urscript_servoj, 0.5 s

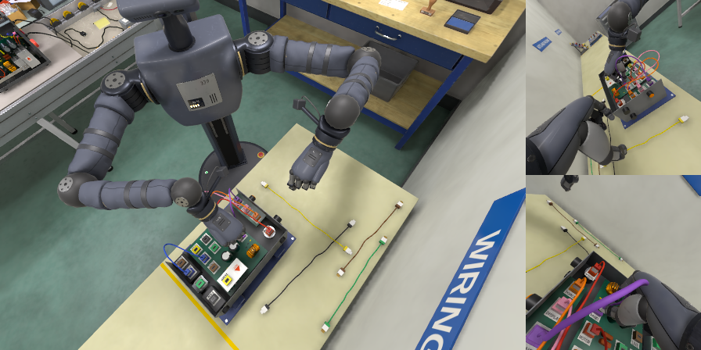R joints 85 31 -83 102 61 -64 43, 569 -17 137, 4 3 -100, 84 55 5, 0, tips 16 39 125, 16 54 126, 6 45 63, -10 43 56, -22 42 51. L joints 89 59 -69 105 103 -74 -12, 508 203 240, -1 0 -100, -51 86 0, 33, tips 15 -14 124, 15 -80 125, 6 -44 74, -10 -40 66, -21 -39 59. Torso joints 650. Base. Camera 762 62 862, -44 6 -90, 30 95 -8
servoj([1.4882, 0.5386, -1.4534, 1.7829, 1.0683, -1.1207, 0.7452]) # right
rq_move(255) # right
set_thumb([0.016, 0.039, 0.125]) # right
set_index([0.016, 0.054, 0.126]) # right
set_middle([0.006, 0.045, 0.063]) # right
set_ring([-0.010, 0.043, 0.056]) # right
set_little([-0.022, 0.042, 0.051]) # right
servoj([1.5605, 1.0333, -1.2029, 1.8361, 1.7992, -1.2898, -0.2071]) # left
rq_move(168) # left
set_thumb([0.015, -0.014, 0.124]) # left
set_index([0.015, -0.080, 0.125]) # left
set_middle([0.006, -0.044, 0.074]) # left
set_ring([-0.010, -0.040, 0.066]) # left
set_little([-0.021, -0.039, 0.059]) # left
set_torso([0.650])
set_base([0.000, 0.000, 0.0000])

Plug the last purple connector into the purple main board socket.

servoj([1.4493, 0.5524, -1.4602, 1.7853, 1.0397, -1.0730, 0.7321]) # right
set_thumb([0.017, 0.052, 0.120]) # right
set_index([0.018, 0.041, 0.121]) # right
set_ring([-0.011, 0.042, 0.056]) # right
set_little([-0.021, 0.041, 0.052]) # right
servoj([1.5597, 1.0293, -1.2043, 1.8300, 1.7984, -1.2903, -0.2095]) # left
rq_move(167) # left
set_thumb([0.015, -0.013, 0.124]) # left
set_ring([-0.010, -0.041, 0.066]) # left
set_base([0.000, 0.000, 0.0003])
